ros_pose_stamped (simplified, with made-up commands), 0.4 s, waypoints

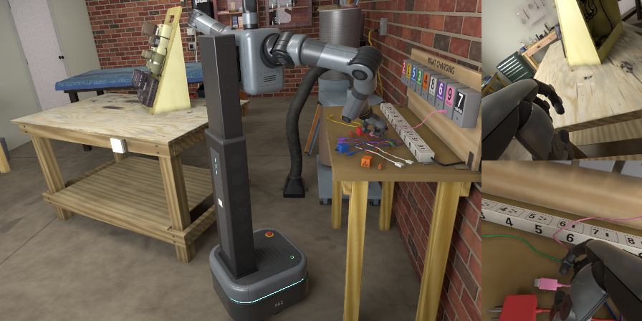R 533 -230 879, 20 41 -89, 77 -63 -11, 15, tips 17 25 107, 26 68 109, 6 44 75, -13 40 67. L 182 523 1061, -5 17 -98, 81 -56 -14, 14, tips 17 -25 108, 26 -67 109, 6 -44 75, -13 -40 66. Base. Camera -643 -1356 1438, 37 84 -39, 90 -43 -8
right_pose: {position: {x: 0.5333, y: -0.2300, z: 0.8787}, orientation: {x: -0.883, y: -0.406, z: -0.183, w: 0.148}}
right_gripper: {position: 0.0147}
right_thumb: {thumb_x: 0.0172, thumb_y: 0.0247, thumb_z: 0.1073}
right_index: {index_x: 0.0259, index_y: 0.0678, index_z: 0.1091}
right_middle: {middle_x: 0.0056, middle_y: 0.0440, middle_z: 0.0750}
right_ring: {ring_x: -0.0131, ring_y: 0.0401, ring_z: 0.0667}
left_pose: {position: {x: 0.1821, y: 0.5232, z: 1.0610}, orientation: {x: -0.884, y: -0.458, z: -0.016, w: 0.089}}
left_gripper: {position: 0.0136}
left_thumb: {thumb_x: 0.0173, thumb_y: -0.0254, thumb_z: 0.1077}
left_index: {index_x: 0.0258, index_y: -0.0674, index_z: 0.1093}
left_middle: {middle_x: 0.0056, middle_y: -0.0437, middle_z: 0.0746}
left_ring: {ring_x: -0.0131, ring_y: -0.0403, ring_z: 0.0664}
base: {forward: 0.0000, left: 0.0000, turn_left: 0.000}

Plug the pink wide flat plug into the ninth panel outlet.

right_pose: {position: {x: 0.5353, y: -0.2303, z: 0.8619}, orientation: {x: -0.883, y: -0.405, z: -0.183, w: 0.147}}
right_gripper: {position: 0.0152}
right_thumb: {thumb_x: 0.0171, thumb_y: 0.0246, thumb_z: 0.1072}
right_middle: {middle_x: 0.0056, middle_y: 0.0440, middle_z: 0.0751}
right_ring: {ring_x: -0.0133, ring_y: 0.0406, ring_z: 0.0670}
left_pose: {position: {x: 0.1819, y: 0.5233, z: 1.0610}, orientation: {x: -0.884, y: -0.458, z: -0.016, w: 0.089}}
left_gripper: {position: 0.0134}
left_thumb: {thumb_x: 0.0172, thumb_y: -0.0256, thumb_z: 0.1077}
left_index: {index_x: 0.0258, index_y: -0.0675, index_z: 0.1093}
left_middle: {middle_x: 0.0056, middle_y: -0.0444, middle_z: 0.0745}
left_ring: {ring_x: -0.0133, ring_y: -0.0402, ring_z: 0.0665}
